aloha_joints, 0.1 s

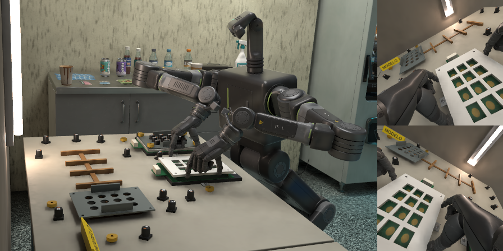R joints 105 9 -96 124 -120 98 -46, 377 50 39, 3 19 -98, 97 -26 -2, 64, tips 13 -9 122, 15 97 126, 6 44 74, -10 40 66, -21 39 60. L joints 74 75 -64 130 72 -62 47, 423 228 38, -7 -20 -98, -97 25 2, 64, tips 14 9 122, 15 -97 126, 7 -44 75, -10 -40 66, -22 -39 60. Torso joints 207. Base. Camera 1304 1399 568, -55 -79 -25, -83 56 6
[1.286, 1.311, -1.121, 2.269, 1.249, -1.075, 0.812, 0.67, 0.014, 0.009, 0.122, 0.015, -0.097, 0.126, 0.007, -0.044, 0.075, -0.010, -0.040, 0.066, -0.022, -0.039, 0.060, 1.838, 0.160, -1.681, 2.172, -2.097, 1.709, -0.808, 0.67, 0.013, -0.009, 0.122, 0.015, 0.097, 0.126, 0.006, 0.044, 0.074, -0.010, 0.040, 0.066, -0.021, 0.039, 0.060, 0.207, 0.000, 0.000, 0.000]

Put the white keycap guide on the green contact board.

[1.279, 1.310, -1.123, 2.283, 1.233, -1.066, 0.832, 0.65, 0.019, 0.008, 0.123, 0.019, -0.096, 0.126, 0.006, -0.044, 0.075, -0.010, -0.040, 0.066, -0.021, -0.038, 0.060, 1.835, 0.156, -1.683, 2.166, -2.108, 1.697, -0.813, 0.65, 0.018, -0.009, 0.123, 0.020, 0.094, 0.127, 0.006, 0.043, 0.075, -0.010, 0.040, 0.066, -0.021, 0.039, 0.060, 0.207, 0.000, 0.000, 0.000]
